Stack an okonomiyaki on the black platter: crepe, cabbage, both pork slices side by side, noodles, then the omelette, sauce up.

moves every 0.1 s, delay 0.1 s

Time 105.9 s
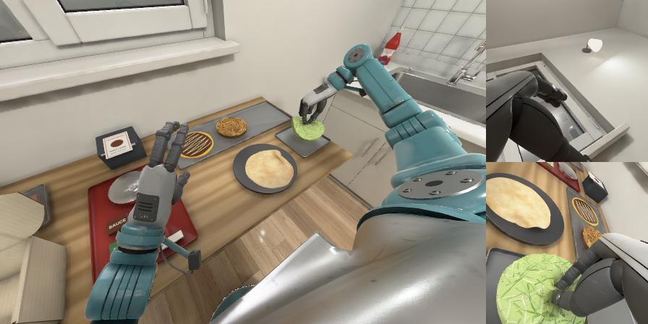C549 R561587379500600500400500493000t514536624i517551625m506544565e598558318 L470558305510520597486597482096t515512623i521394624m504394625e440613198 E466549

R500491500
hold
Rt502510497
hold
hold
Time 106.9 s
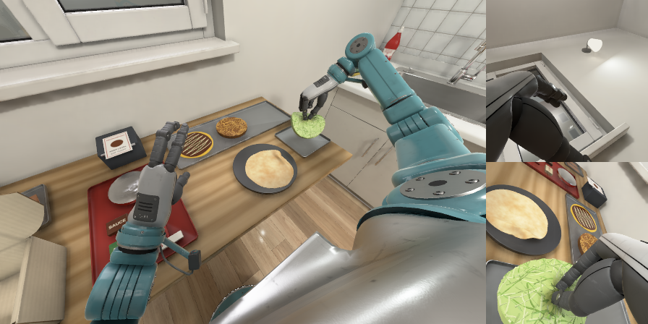C549 R556583375501600499401501489000t515536624i517551625m506545563e597556318 L470558305510520597486597482096t515512623i521394624m504394625e440613198 E466549

R460499459500489501500
R460500459500489501500
R460500459499489501500
R461499461499490501500
R463499464499491501500
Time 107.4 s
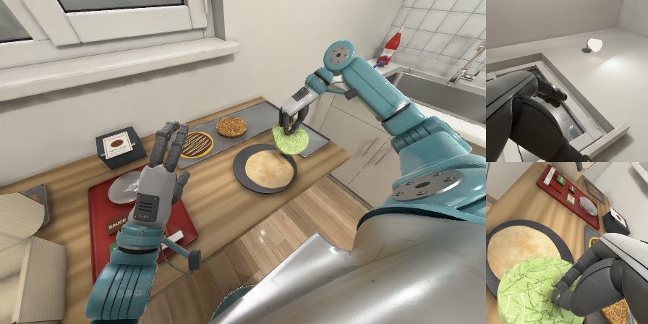C549 R536583354501600500405501470000t515536624i517551625m506545563e601559315 L470558305510520597486597482096t515512623i521394624m504394625e440613198 E466549

R467502467500493500500
R471505471500494500500
R480515479499496501500
R489524489499497501500
R496529495i502490496
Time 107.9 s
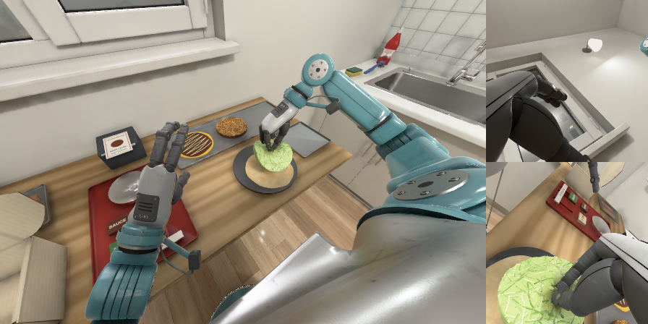C549 R522587340501600500408500460000t515536624i517551625m506545563e596565316 L470558305510520597486597482096t515512623i521394624m504394625e441613198 E466549

R498527499
R500524500
R500520500
R500512500
R500505500
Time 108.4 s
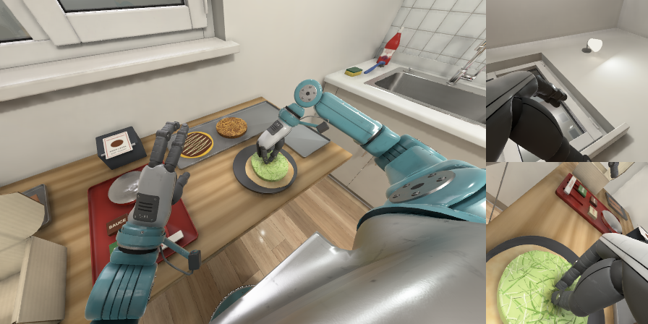C549 R521600339500600499409500459000t515536624i517551625m506545563e597570313 L470558305510520597486597482096t515512623i521394624m504394625e440613198 E466549

hold
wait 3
R500499500i501491497
R500498500t501505498i500497498m500500502
Rt501496500i499509500m500499507
Rt500490500i498516500m500500508
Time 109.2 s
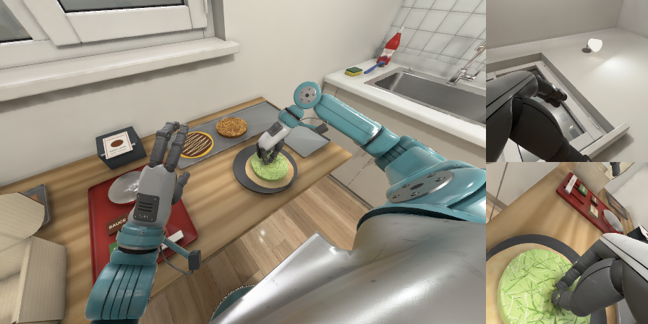C549 R521600339500600499409500459000t515536624i517551625m506545563e597570313 L470558305510520597486597482096t515512623i521394624m504394625e440613198 E466549

R500499500t500489500i498517500m500499507
R500497500t500492500i499511500m500501503
R500491500m500500502
R502483501m500500502
R507472503
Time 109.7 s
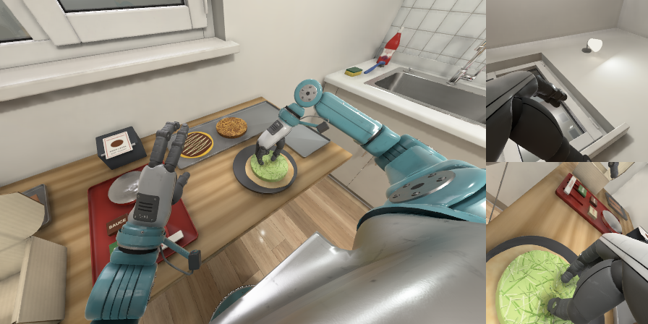C549 R521598339500600499409500459016t515525624i515568625m507544572e597570313 L470558305510520597486597482096t515512623i521394624m504394625e440613198 E466549

R513464506
R518459508
R519461508
R512475506
R505491502
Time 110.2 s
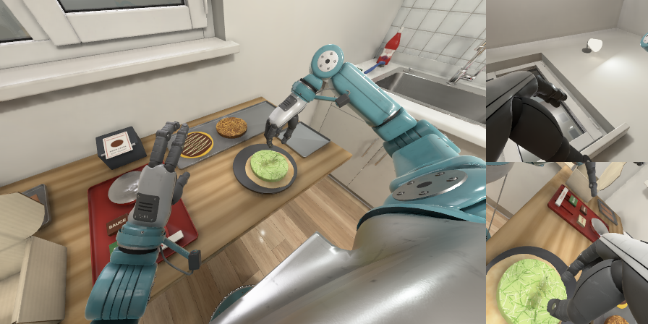C549 R528580342500600500409500459017t515525624i515569625m507544574e599561316 L470558305510520597486597482096t515512623i521394624m504394625e440613198 E466549

hold
R500500500
hold
hold
R498498516500510500500t500495501i500505501
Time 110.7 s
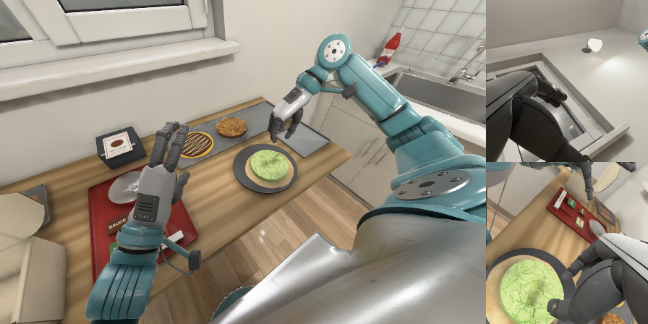C549 R529577342500600499409500459017t515525624i515569625m507544574e599560316 L470558305510520597486597482096t515512623i521394624m504394625e440613198 E466549

R496494531500519500500
R496492537500524500500
R496492537501524500500t500498500i500502500
R496492537501524500500
R496492537500524500500
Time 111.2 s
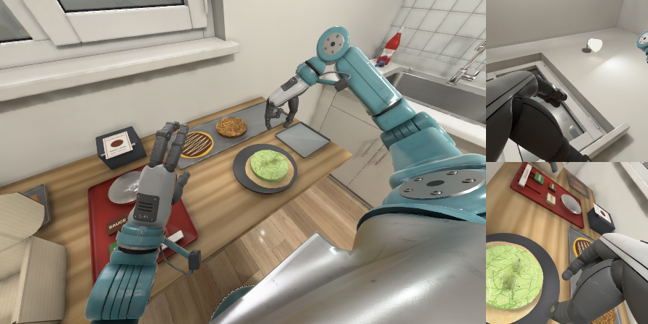C549 R528575356500600499401500489024t515520625i515573626m507544574e596559319 L470558305510520597486597482096t515512623i521394624m504394625e440613198 E466549

R496493537500524500500
R496493535501522500500
R497495522501514500500
R499498508
hold
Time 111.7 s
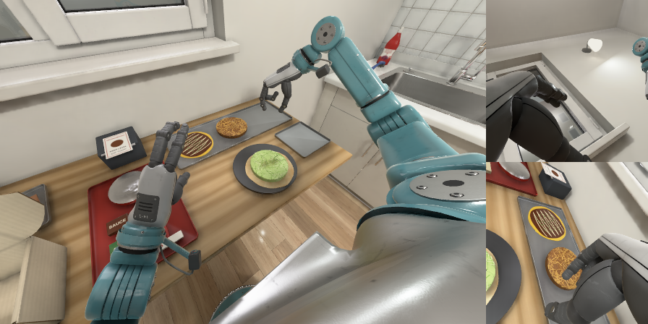C549 R526571373500600499404500526024t515520625i515574626m507544574e589558324 L470558305510520597486597482096t515512623i521394624m504394625e441613198 E466549

hold
R500500500
hold
B500500505
B501501515
B501502526
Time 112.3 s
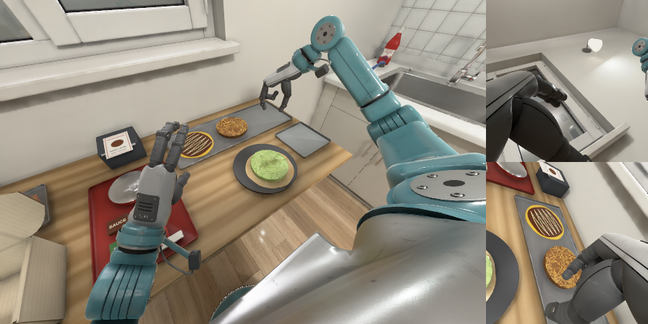C549 R526571374500600499404500527024t515520625i515574626m507544574e589558324 L470558305510520597486597482096t515512623i521394624m504394625e440613198 E466549

B502503536
B502504545
B502504553
B503505561
B503506568
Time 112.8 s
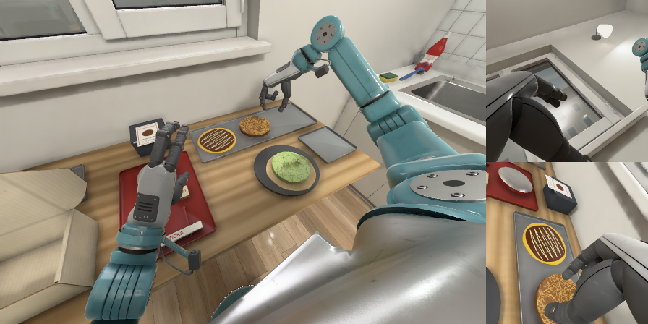C549 R526571374500600499404500527024t515520625i515574626m507544574e589558324 L470558305510520597486597482096t515512623i521394624m504394625e440613198 E466549

B503506573
B503506576
B503506578
B503507579
B503507579
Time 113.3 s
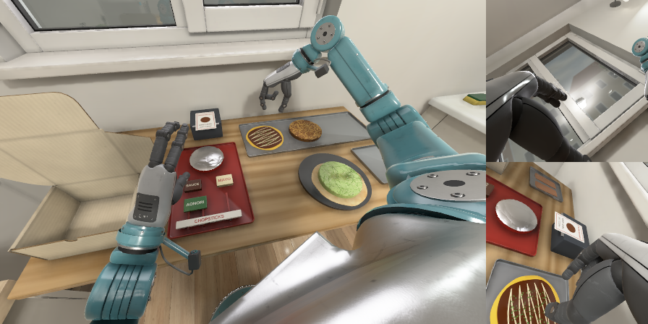C549 R526571374500600499404500527024t515520625i515574626m507544574e589558324 L470558305510520597486597482096t515512623i521394624m504394625e440613198 E466549

B503506577
B503506573
B503506568
B503505562
B503504555
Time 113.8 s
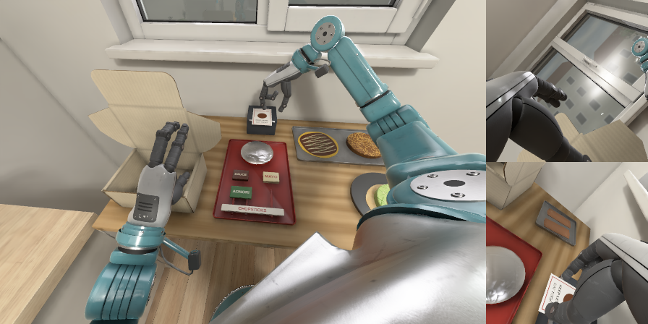C549 R526571374500600499404500527024t515520625i515574626m507544574e589558324 L470558305510520597486597482096t515512623i521394624m504394625e440613198 E466549

B502504546
B501503537
B501502528
B501501517
B501501507
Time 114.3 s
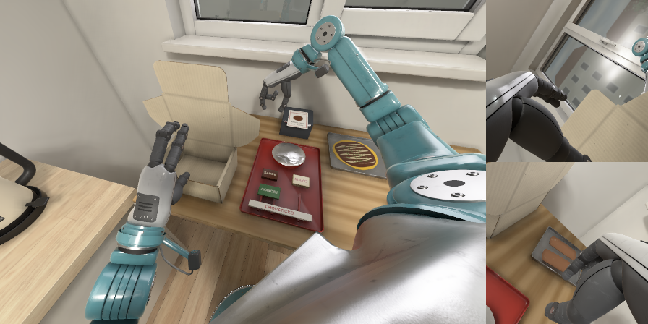C549 R526571374500600499404500527024t515520625i515574626m507544574e589558324 L470558305510520597486597482096t515512623i521394624m504394625e440613199 E466549

L500500500
hold
hold
hold
hold
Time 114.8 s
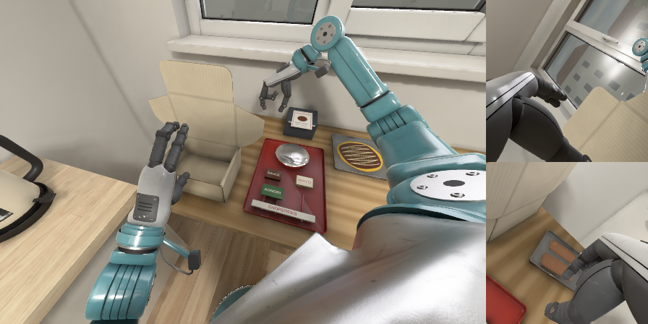C549 R526571374500600499404500527024t515520625i515574626m507544574e589558324 L470558305510520597486597482096t515512623i521394624m504394625e440613198 E466549

R487506507
R474513515500499500500
R467516518500498500500
R468515518
R469515518501499500500
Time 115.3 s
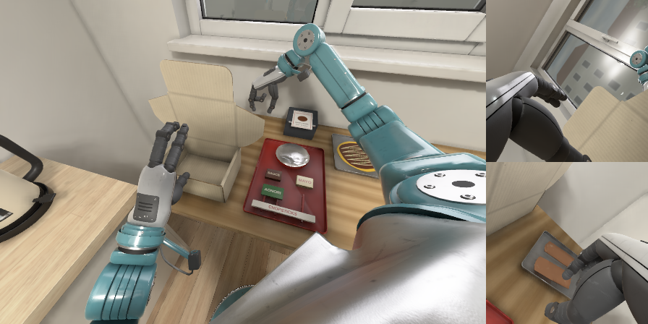C549 R516576379500600499403500525024t515520625i515574626m507544574e581561327 L470558305510520597486597481096t515512623i521394624m504394625e441613198 E466549

R469515518501498500500
R468515518
R470514516500499500500
R481509510
hold
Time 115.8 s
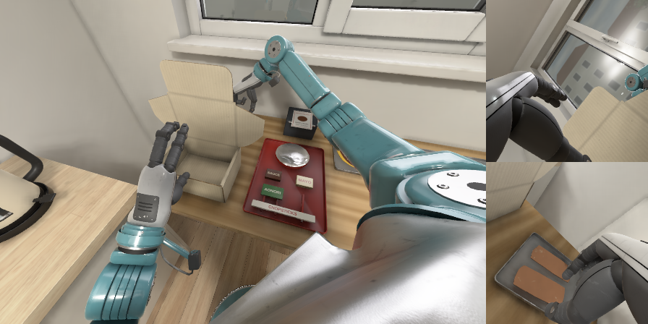C549 R500584388500600499403501523024t515520625i515574626m507544574e563561332 L470558305510520597486597482096t515512623i521394624m504394625e441613198 E466549

hold
R501500500
hold
R497508501
R490522503
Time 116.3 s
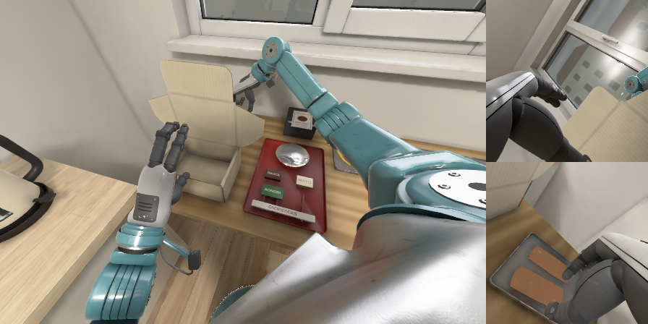C549 R499584389500600499403500523024t515520625i515574626m507544574e561561333 L470558305510520597486597482096t515512623i521394624m504394625e440613198 E466549

R485533504501500500500
R482536504
R485533504
R489529503
R493522502
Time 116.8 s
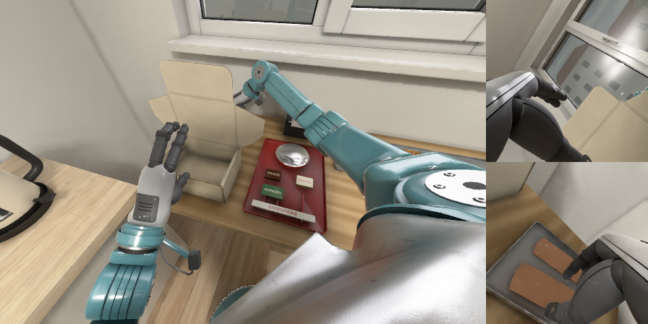C549 R492601391500600500403500523024t515520625i515574626m507544574e556566331 L470558305510520597486597482096t515512623i521394624m504394625e440613198 E466549

R497516501
R499510500
hold
hold
hold
R501504500t500506500i500495500
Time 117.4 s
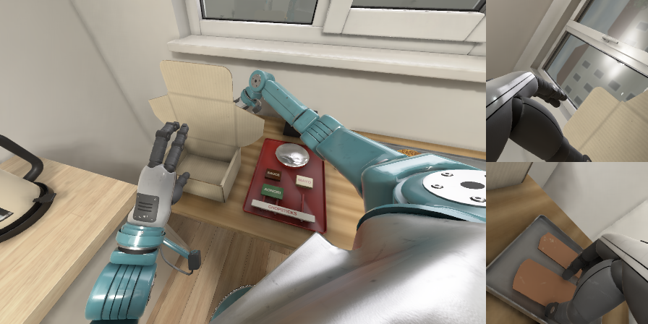C549 R490606392500600500403500523024t515519624i515574626m507544574e553569331 L470558305510520597486597482096t515512623i521394624m504394625e440613198 E466549

hold
R501505500i500494500
Rt500506500i500493500
Rt500506500i500493500
R501505500i500492499
Rt501507499i501491499
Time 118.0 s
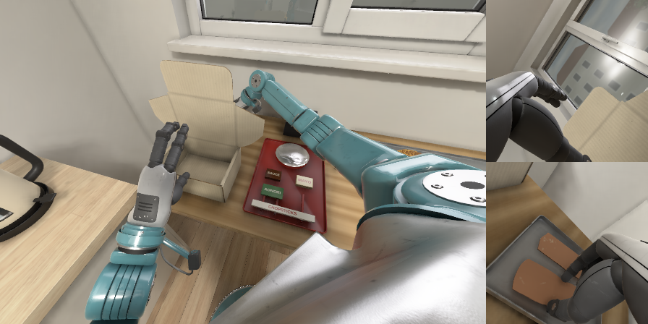C549 R490606392499600500403499523017t515524625i515570626m507544574e553569331 L470558305510520597486597482096t515512623i521394624m504394625e440613199 E466549

Rt500507499i501491499
hold
Rt500505500i501494500
Rt500504500i501494500
Rt500504500i501493500
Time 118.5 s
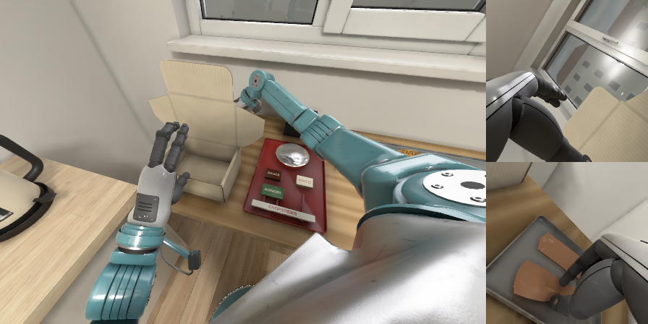C549 R490606392499600501403499523007t515531624i515562626m507544574e553569331 L470558305510520597486597482096t515512623i521394624m504394625e440613198 E466549

Rt500505500i501491499
Rt500505500i501490499
Rt500505500i501490498
Rt500506500i501496499
Rt500506500
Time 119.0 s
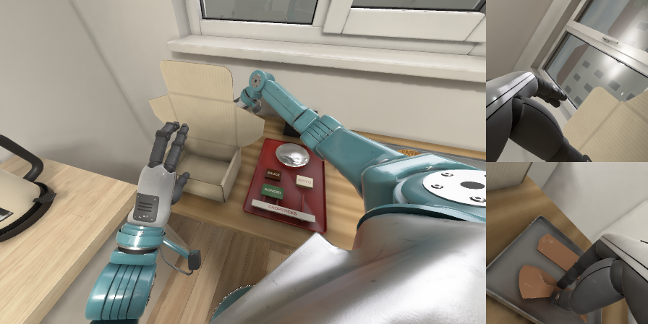C549 R490606392499600501403499523000t515536625i516556627m507544574e553569331 L470558305510520597486597482096t515512623i521394624m504394625e440613198 E466549

R502504500t500504499i501494498
R501503500t501508497i502489497m500500499
Rt501512496i502486495m500500497
Rt501514496i502486495
R501502500m500500497
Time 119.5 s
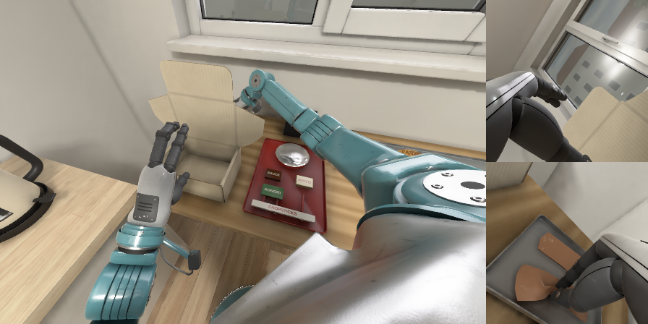C549 R490606392500600500403500523000t515537625i517552626m507544573e553568331 L470558305510520597486597482096t515512623i521394624m504394625e440613198 E466549

R501500500t501513496m500500497
R500497500m500500497
R500490500m500500497
R500482500m500500497
R500473500m500500497
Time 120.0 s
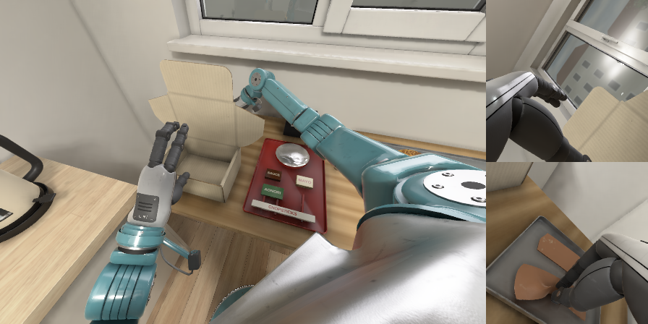C549 R490604391500600500403500523000t515538625i516552626m507544568e554568331 L470558305510520597486597482096t515512623i521394624m504394625e440613198 E466549

R501466499m500500497
R507464496m500500497
R515466492m500501498
R525473487
R532479483m500501499
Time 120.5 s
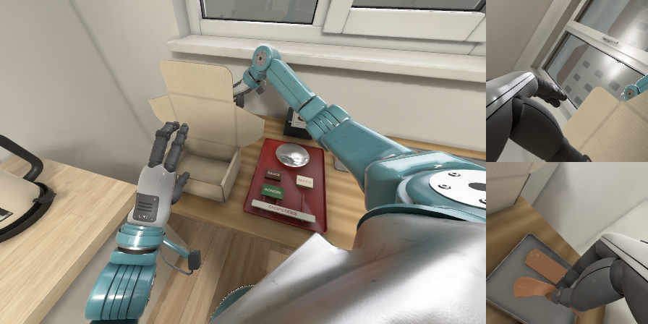C549 R493588390500600500403500523000t515538625i516552626m507544563e557563333 L470558305510520597486597482096t515512623i521394624m504394625e440613198 E466549

R536482481
R537482481499500500500e539496492
R537483481
R536484480
R536483480
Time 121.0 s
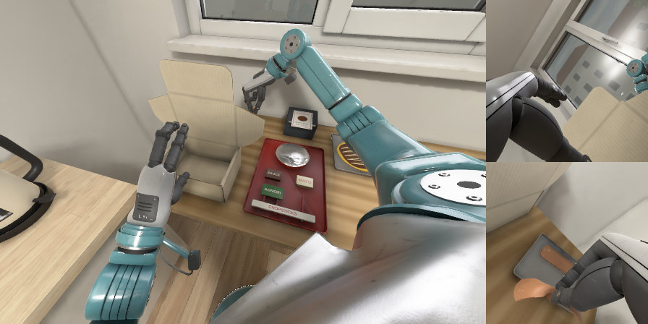C549 R512577380500600500403500523000t515538625i516552626m507545563e576561329 L470558305510520597486597482096t515512623i521394624m504394625e440613198 E466549

R534484482499500500500
R522490489
hold
R500500500
hold
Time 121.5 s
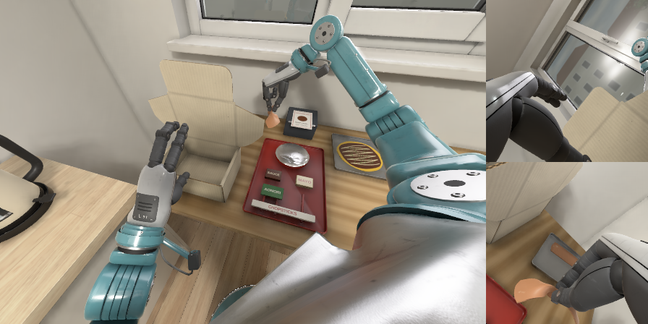C549 R525571373500600500403500523000t515538625i516552626m507545563e589558324 L470558305510520597486597482096t515512623i521394624m504394625e440613198 E466549

hold
hold
hold
hold
hold
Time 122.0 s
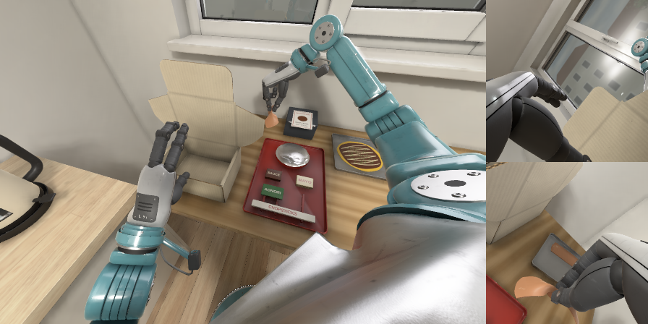C549 R525571373500600500403500523000t515538625i516552626m507545563e589558324 L470558305510520597486597482096t515512623i521394624m504394625e440613198 E466549

hold
hold
hold
hold
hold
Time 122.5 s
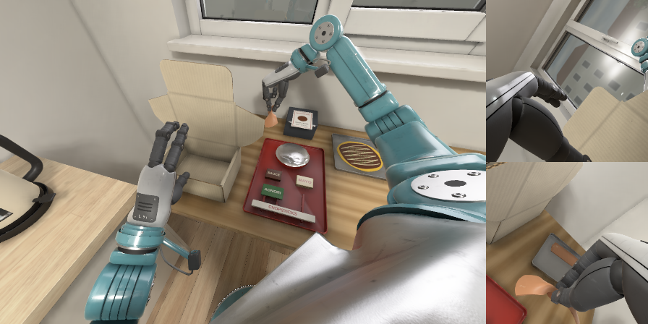C549 R524571373500600500403500523000t515538625i516552626m507545563e589558324 L470558305510520597486597482096t515512623i521394624m504394625e440613198 E466549

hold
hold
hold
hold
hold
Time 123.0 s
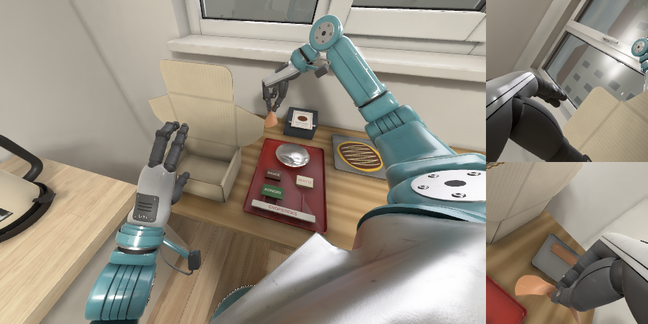C549 R524571373500600500403500523000t515538625i516552626m507545563e589558324 L470558305510520597486597482096t515512623i521394624m504394625e440613198 E466549

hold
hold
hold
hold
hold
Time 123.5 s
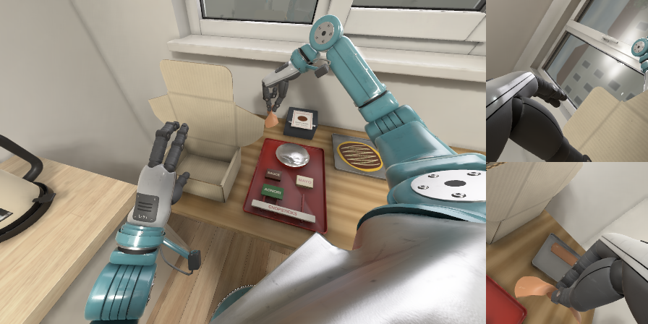C549 R524571373500600500403500523000t515538625i516552626m507545563e589558324 L470558305510520597486597482096t515512623i521394624m504394625e440613198 E466549

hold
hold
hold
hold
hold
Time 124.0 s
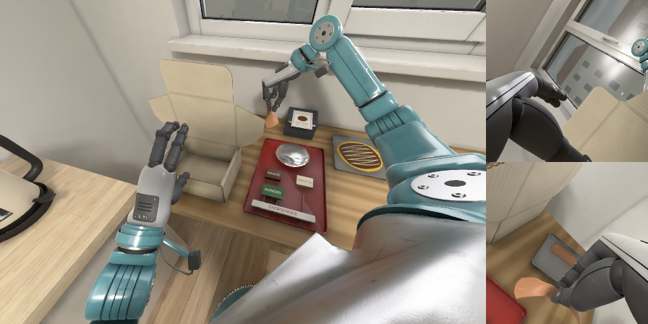C549 R524571373500600500403500523000t515538625i516552626m507545563e589558324 L470558305510520597486597482096t515512623i521394624m504394625e440613198 E466549

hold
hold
B500500499
B500500493
B499499483
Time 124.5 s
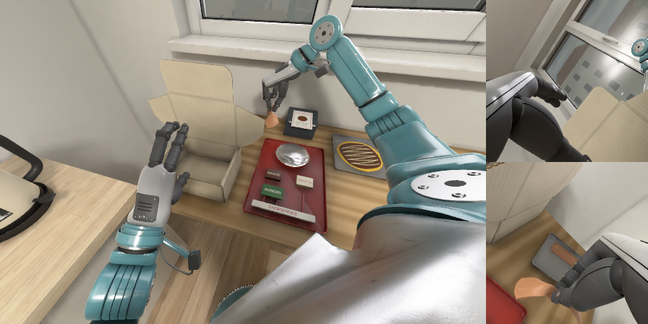C549 R525571373500600500403500523000t515538625i516552626m507545563e589558324 L470558305510520597486597482096t515512623i521394624m504394625e440613198 E466549

B499498473
B498497463
B498496454
B498496445
B498496438
